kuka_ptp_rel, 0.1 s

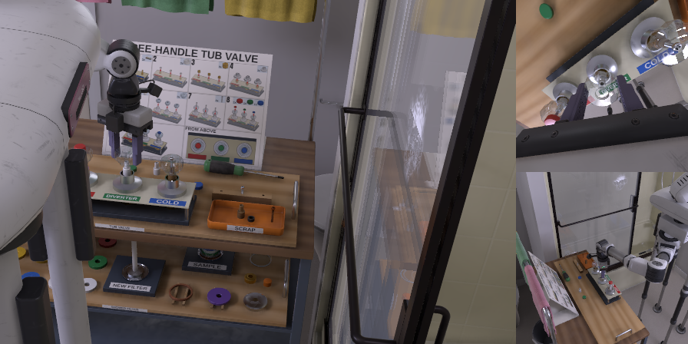R joints -33 107 90 123 75 81 -57, 586 -196 987, -1 1 -100, -53 -85 0, 47. Torso joints 671. Base. Camera -644 -339 1700, 85 -10 -52, -8 -99 7

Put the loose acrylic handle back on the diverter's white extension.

PTP_REL {A1 0.06, A2 -0.13, A3 0.29, A4 0.07, A5 0.28, A6 -0.18, A7 -0.08}
GRIP(41.6)
